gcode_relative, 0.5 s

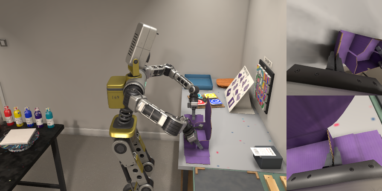R 456 -168 19, 57 -3 -82, -6 -100 0, 2. L 445 153 43, -2 -42 -91, -5 -91 42, 2. Base. Camera 219 -1530 961, -7 91 -40, 100 7 -3

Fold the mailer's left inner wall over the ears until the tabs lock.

T1 G91 G1 X0.0 Y0.0 Z0.0 A0.0 B0.0 C0.0 S0.0
T2 G91 G1 X-0.4 Y-9.8 Z19.8 A8.0 B-0.3 C-0.4 S4.6
